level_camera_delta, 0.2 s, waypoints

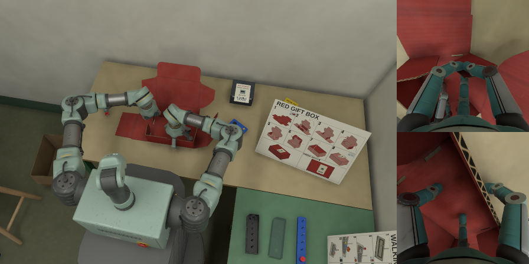R -102 1387 722, 0 100 2, -94 1 -34, 85, tips 0 -51 147, 44 24 146, -44 25 146. L -228 1331 826, 4 98 22, -35 -19 92, 0, tips 0 7 146, 5 -2 146, -11 -2 146. Base. Camera 2163, 0 88 48, 100 0 0

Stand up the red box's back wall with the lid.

R501513500497500500508t500496501i499500500m492503501 L500502502498500500501t500489494i484509489m519506490 B500500500
